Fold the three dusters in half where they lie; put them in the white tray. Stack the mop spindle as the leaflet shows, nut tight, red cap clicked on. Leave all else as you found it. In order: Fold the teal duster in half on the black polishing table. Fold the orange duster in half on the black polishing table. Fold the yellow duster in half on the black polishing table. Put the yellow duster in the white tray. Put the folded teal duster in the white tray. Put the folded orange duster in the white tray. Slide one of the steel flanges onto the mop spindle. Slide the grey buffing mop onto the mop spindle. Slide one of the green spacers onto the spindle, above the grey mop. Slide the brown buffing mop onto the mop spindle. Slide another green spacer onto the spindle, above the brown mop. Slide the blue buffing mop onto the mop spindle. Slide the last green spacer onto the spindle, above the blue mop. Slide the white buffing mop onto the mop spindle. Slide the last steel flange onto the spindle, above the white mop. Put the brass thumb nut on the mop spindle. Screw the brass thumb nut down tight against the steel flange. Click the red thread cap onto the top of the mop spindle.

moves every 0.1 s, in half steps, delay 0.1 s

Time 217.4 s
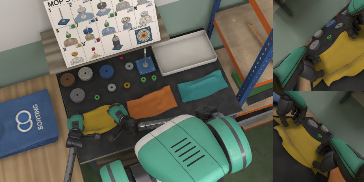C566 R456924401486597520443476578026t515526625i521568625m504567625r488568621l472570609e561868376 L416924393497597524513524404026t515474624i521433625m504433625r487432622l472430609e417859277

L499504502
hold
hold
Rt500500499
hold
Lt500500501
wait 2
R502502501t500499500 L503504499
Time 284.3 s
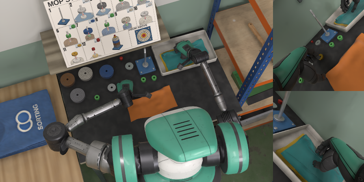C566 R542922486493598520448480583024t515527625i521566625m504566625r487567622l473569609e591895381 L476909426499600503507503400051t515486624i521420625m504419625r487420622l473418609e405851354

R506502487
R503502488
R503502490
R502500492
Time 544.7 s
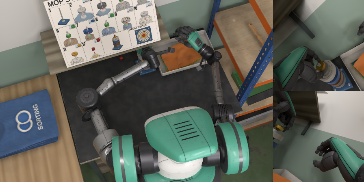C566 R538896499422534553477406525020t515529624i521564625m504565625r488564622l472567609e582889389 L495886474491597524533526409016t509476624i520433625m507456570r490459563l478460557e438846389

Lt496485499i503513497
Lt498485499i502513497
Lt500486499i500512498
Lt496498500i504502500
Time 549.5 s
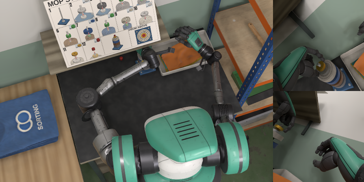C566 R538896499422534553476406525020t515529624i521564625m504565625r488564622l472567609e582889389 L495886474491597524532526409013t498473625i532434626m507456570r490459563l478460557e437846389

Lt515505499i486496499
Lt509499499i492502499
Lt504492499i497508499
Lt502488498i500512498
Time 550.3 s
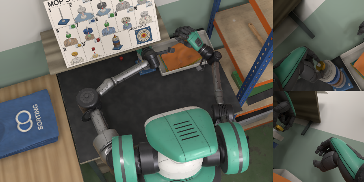C566 R538896499422534553477406525020t515529624i521564625m504565625r488564622l472567609e582889389 L495886474491597524532526409016t513476624i516433625m507456570r490459563l478460557e438846389

Lt495488498i506511497
Lt495487498i505512497
Lt496486498i504513497
Lt497485499i502513498
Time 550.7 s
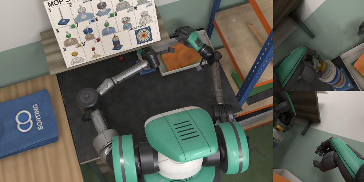C566 R538896499422534553477406525020t515529624i521564625m504565625r488564622l472567609e582889389 L495886474491597524533526409013t505473624i525435625m507456570r490459563l478460557e438846389

Lt499486499i500513498
Lt496498500i503502500
Lt495501500i504499500
Lt495503500i504497500
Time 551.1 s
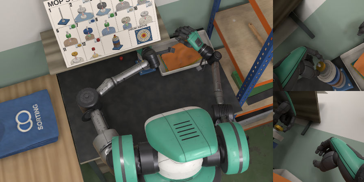C566 R538896499422534553477406525020t515529624i521564625m504565625r488564622l472567609e582889389 L495886474491597524533526409006t498469624i532439626m507456570r490459563l478460557e438846389

Lt499505500i500495500
Lt508508500i493492500
Lt515509500i485492500
Lt517507500i484494500
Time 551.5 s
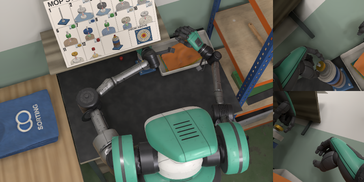C566 R538896499422534553477406525020t515529624i521564625m504565625r488564622l472567609e582889389 L495886474491597524532526409016t500475624i529431626m507456570r490459563l478460557e437846389

Lt511502499i489500499
Lt506495499i496506499
Lt502489498i499511498
Lt501488498i501512498
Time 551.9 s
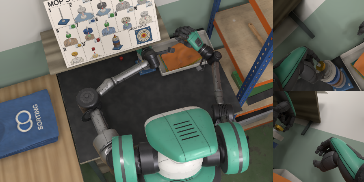C566 R538896499422534553477406525020t515529624i521564625m504565625r488564622l472567609e582889389 L495886474491597524532526409018t515477624i515431625m507456570r490459563l478460557e437846389

Lt498490498i502510498
Lt497490498i503510498
Lt496489498i504510497
Lt495488498i505511497
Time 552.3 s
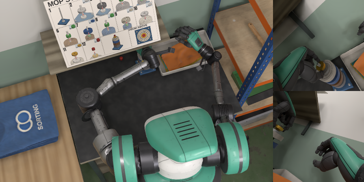C566 R538896499422534553477406525020t515529624i521564625m504565625r488564622l472567609e582889389 L495886474491597524532526409016t512476624i517433625m507456570r490459563l478460557e438846389

Lt495487498i506512497
Lt495486499i505512498
Lt496485499i503513498
Lt498486499i501513497
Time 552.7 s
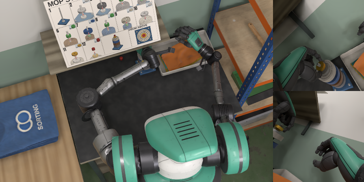C566 R538896499422534553477406525020t515529624i521564625m504565625r488564622l472567609e582889389 L495886474491597524533526409011t503472624i527436625m507456570r490459563l478460557e438846389

Lt501487499i499513497
Lt496500500i504501500
Lt495503500i504498500
Lt497505500i502496500
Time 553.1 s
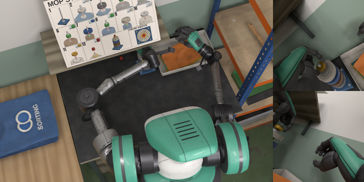C566 R538896499422534553477406525020t515529624i521564625m504565625r488564622l472567609e582889389 L495886474491597524533526409006t497468624i533439625m507456570r490459563l478460557e438846389

Lt504508500i496493500
Lt512509500i488491500
Lt517508500i484492500
Lt514504499i487497499
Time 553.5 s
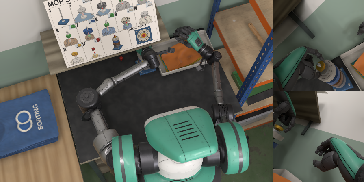C566 R538896499422534553477406525020t515529624i521564625m504565625r488564622l472567609e582889389 L495886474491597524532526409019t504477624i525430625m507456570r490459563l478460557e437846389

L500500500t508498499i493504499
Lt503491499i498510499
Lt501488498i500512498
Lt498489498i501510498
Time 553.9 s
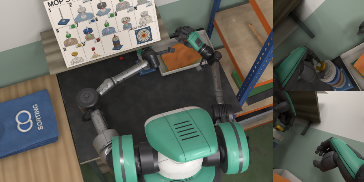C566 R538896499422534553477406525020t515529624i521564625m504565625r488564622l472567609e582889389 L495886474491597524532526409018t515477624i515432625m507456570r490459563l478460557e438846389

Li503510498
Lt497489498i504510498
Lt496488498i505511497
Lt495487498i505511497
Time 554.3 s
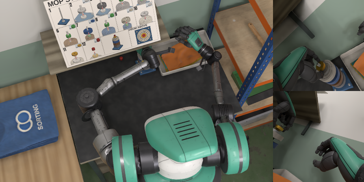C566 R538896499422534553477406525020t515529624i521564625m504565625r488564622l472567609e582889389 L495886474491597524532526409016t512476624i518433625m507456570r490459563l478460557e438846389

Lt495486498i505512497
Lt496485499i504513498
Lt497485499i502514498
Li500513497
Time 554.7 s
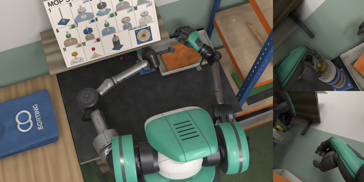C566 R538896499422534553477406525020t515529624i521564625m504565625r488564622l472567609e582889389 L495886474491597524533526409010t502471624i528436625m507456570r490459563l478460557e438846389

Lt496499500i504502500
Lt495502500i504499500
Lt496503500i504497500
Lt501506500i499494500
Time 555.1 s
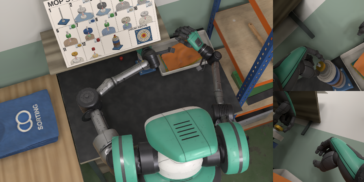C566 R538896499422534553477406525020t515529624i521564625m504565625r488564622l472567609e582889389 L495886474491597524533526409008t496470624i533438626m507456570r490459563l478460557e438846389

Lt509509500i491492500
Lt516509500i484492500
Lt516507500i484495500
Lt510500499i490501499
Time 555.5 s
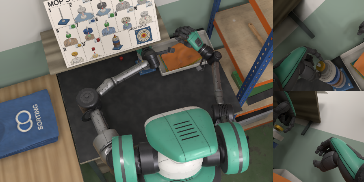C566 R538896499422534553477406525020t515529624i521564625m504565625r488564622l472567609e582889389 L495886474491597524532526409021t508479624i521429626m507456570r490459563l478460557e438846389

Lt505493499i497507499
Lt502488498i501512498
Lt499488498i502511498
Lt498489498i502510498
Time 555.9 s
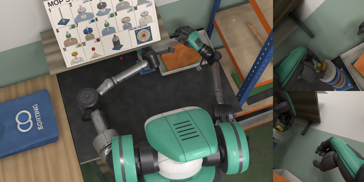C566 R538896499422534553477406525020t515529624i521564625m504565625r488564622l472567609e582889389 L495886474491597524532526409017t514476624i516432625m507456570r490459563l478460557e438846389

Lt497489498i502510498
Lt496489498i504510498
Lt495488498i505511497
Lt495487498i505512497
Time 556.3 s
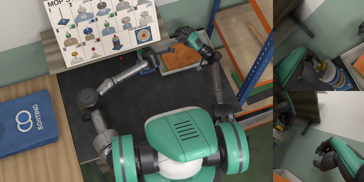C566 R538896499422534553477406525020t515529624i521564625m504565625r488564622l472567609e582889389 L495886474491597524532526409016t510476624i519433625m507456570r490459563l478460557e438846389

Lt496486498i504512497
Lt497486498i503513497
Lt499486499
Lt496497500i504503500
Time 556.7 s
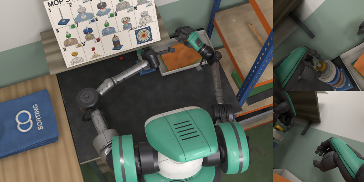C566 R538896499422534553477406525020t515529624i521564625m504565625r488564622l472567609e582889389 L495886474491597524533526409009t502471624i528437625m507456570r490459563l478460557e438846389

Lt495501500i504500500
Lt495503500i504498500
Lt499505500i501496500
Lt506507500i494493500
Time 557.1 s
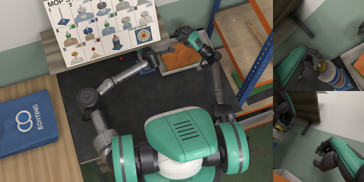C566 R538896499422534553477406525020t515529624i521564625m504565625r488564622l472567609e582889389 L495886474491597524532526409010t496472624i533436625m507456570r490459563l478460557e438846389

Lt513508500i487492500
Lt516507500i484494500
Lt512502500i489499500
Lt507496499i495505499
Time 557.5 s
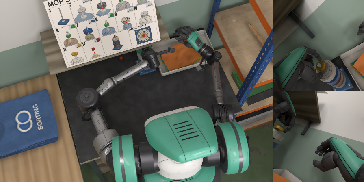C566 R538896499422534553477406525020t515529624i521564625m504565625r488564622l472567609e582889389 L495886474491597524532526409023t511480624i518427625m507456570r490459563l478460557e438846389

Lt503489498i500511498
Lt502488498i501512498
Lt498489498
Li501509498
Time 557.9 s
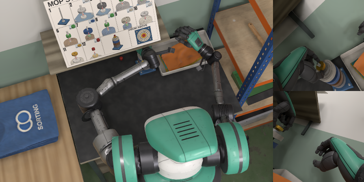C566 R538896499422534553477406525020t515529624i521564625m504565625r488564622l472567609e582889389 L495886474491597524532526409016t514476624i515433625m507456570r490459563l478460557e438846389

Li502509498
Lt498490498
Li503510498
Lt498489498
Lt498489498
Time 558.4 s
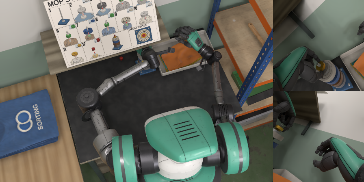C566 R538896499422534553477406525020t515529624i521564625m504565625r488564622l472567609e582889389 L495886474491597524533526409016t512476624i518433625m507456570r490459563l478460557e438846389

Lt498489498i502510497
hold
Lt499501500i502498500
Lt499505500i501495500
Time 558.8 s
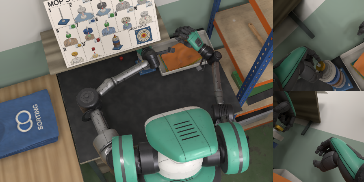C566 R538896499422534553477406525020t515529624i521564625m504565625r488564622l472567609e582889389 L495886474491597524533526409015t509475624i520434625m507456570r490459563l478460557e438846389

Li500495500
Lt501503500i499496500
Lt504502500i497498500
Lt505501500i495499500
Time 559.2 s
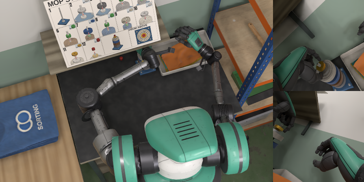C566 R538896499422534553476406525020t515529624i521564625m504565625r488564622l472567609e582889389 L495886474491597524532526409023t509480624i520428625m507456570r490459563l478460557e438846389

Lt505500500i496500500
Lt503496500i498504500
Lt502491499i500509499
Lt501487498i500512498
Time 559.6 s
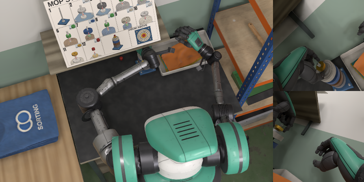C566 R538896499422534553477406525020t515529624i521564625m504565625r488564622l472567609e582889389 L495886474491597524532526409021t515479624i516430625m507456570r490459563l478460557e438846389

Lt498488498i501511498
hold
hold
hold
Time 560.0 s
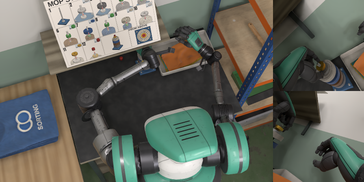C566 R538896499422534553477406525020t515529624i521564625m504565625r488564622l472567609e582889389 L495886474491597524532526409017t513477624i515432625m507456570r490459563l478460557e438846389

Li502510498
hold
Lt499489498
hold
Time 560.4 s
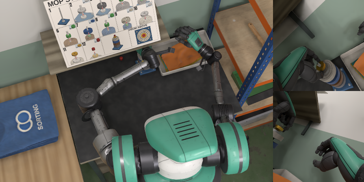C566 R538896499422534553477406525020t515529624i521564625m504565625r488564622l472567609e582889389 L495886474491597524533525409017t512476624i516432625m507456570r490459563l478460557e438846389

hold
Lt502490499i501509498
Lt502496499i501503499
Lt501503500i501497500
Lt500505500i500495500
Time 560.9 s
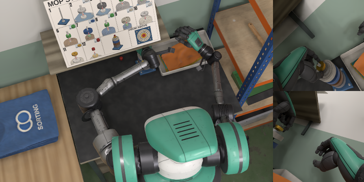C566 R538896499422534553476406525020t515529624i521564625m504565625r488564622l472567609e582889389 L495886474491597524533525409019t512477624i517431625m507456570r490459563l478460557e438846389

Lt501504500
Lt502502500i499498500
Li498499500
Lt502500500
Lt500500501i500499500
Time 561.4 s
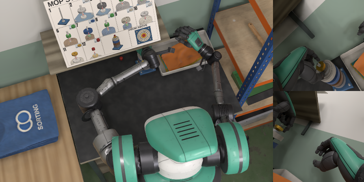C566 R538896499422534553477406525020t515529624i521564625m504565625r488564622l472567609e582889389 L495886474491597524532526409024t514481624i515427626m507456570r490459563l478460557e438846389

Lt501500500i500499500m499500503r500500502l500500501
Lt501499500m499501504l501501503
Lt501497500i500502500r500501503
Lt500495500i499505500
Li500505500
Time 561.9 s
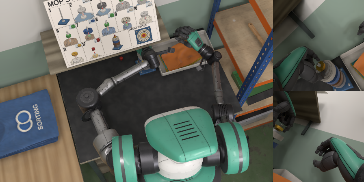C566 R538896499422534553477406525020t515529624i521564625m504565625r488564622l472567609e582889389 L495886474491597524532526409021t515479624i515428626m506457574r490459566l479461560e438846389

Lt500501500i500506500
Lt500501500i500506500
Lt500498500i500502500
Lt500493499i500505498m500499499r500500499l500500499
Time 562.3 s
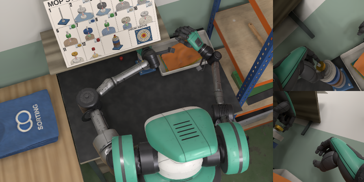C566 R538896499422534553477406525020t515529624i521564625m504565625r488564622l472567609e582889389 L495886474491597524532526409019t515479625i515432626m506457574r490460566l479461560e438846389

Lt500494499m500500497r500500497l500500497
Lt500494499
Li501505499m500500497r500500497l500500497
Lm500500497r500499498
Lr500499498
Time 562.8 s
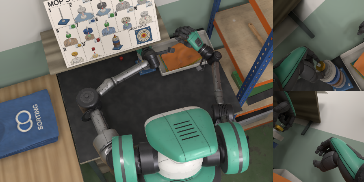C566 R538896499422534553477406525020t515529624i521564625m504565625r488564622l472567609e582889389 L495886474491597524532525409018t515478624i515432625m506457569r490459562l479461556e438846389

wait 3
Lt501493499m500499499r500500499l500499499
Li501506499
Lm500499499
Lm500500499
Lr499499499l501500499
Lm500500499
hold
Lt500492499i500507499m500500499r500500499
Lt501492499
hold
Lm500500499l500499499
